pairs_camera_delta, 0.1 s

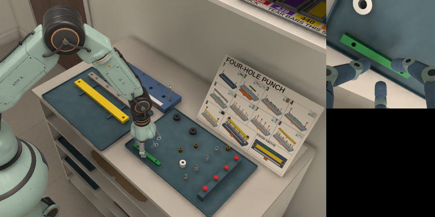R -66 151 1328, 5 72 69, 78 40 -47, 34, tips 0 -25 147, 22 13 147, -22 13 147. Base. Camera 1125, 0 -69 -73

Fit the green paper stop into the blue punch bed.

position x=+0 y=+0 z=+0 rotation rx=+0.0 ry=-6.2 rz=-6.5 grip=-1 thumb thumb_x=+0 thumb_y=+0 thumb_z=+0 index index_x=+0 index_y=+0 index_z=+0 middle middle_x=+0 middle_y=+0 middle_z=+0
